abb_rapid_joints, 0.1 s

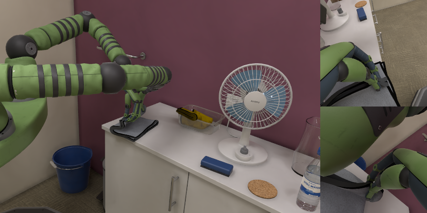R joints -11 93 54 51 -31 64 -98, 575 291 872, 3 24 -97, -75 65 14, 4, tips 14 27 146, 25 44 145, 6 48 146. L joints 55 58 61 126 -92 36 37, 502 163 874, -26 -13 -96, -81 56 15, 3, tips 13 -33 146, 23 -51 143, 6 -52 143. Torso joints 520. Camera 490 -1028 1429, 13 92 -38, 99 -11 7
T_ROB_R: MoveAbsJ [-11.0,92.5,53.6,50.6,-31.3,64.3,-97.8], vmax, fine, tool0;
T_ROB_R: g_MoveTo 4.0;
T_ROB_R: Set_thumb [14.5,26.7,146.3];
T_ROB_R: Set_index [25.2,43.9,144.9];
T_ROB_R: Set_middle [5.5,47.6,146.0];
T_ROB_L: MoveAbsJ [55.2,57.9,61.0,125.5,-91.6,35.8,36.9], vmax, fine, tool0;
T_ROB_L: g_MoveTo 3.3;
T_ROB_L: Set_thumb [13.4,-33.3,146.3];
T_ROB_L: Set_index [22.6,-50.8,143.1];
T_ROB_L: Set_middle [6.4,-52.4,143.2];
Set_torso [520.1];

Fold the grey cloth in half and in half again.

T_ROB_R: MoveAbsJ [-10.9,97.3,55.8,39.3,-29.1,72.3,-105.5], vmax, fine, tool0;
T_ROB_R: g_MoveTo 0.0;
T_ROB_R: Set_thumb [16.5,50.1,144.4];
T_ROB_R: Set_index [18.2,27.9,136.9];
T_ROB_R: Set_middle [5.2,35.8,139.5];
T_ROB_L: MoveAbsJ [46.4,62.2,57.4,116.8,-87.7,42.0,37.4], vmax, fine, tool0;
T_ROB_L: g_MoveTo 0.0;
T_ROB_L: Set_thumb [16.5,-56.7,143.2];
T_ROB_L: Set_index [20.4,-39.7,138.6];
T_ROB_L: Set_middle [6.0,-45.6,140.4];
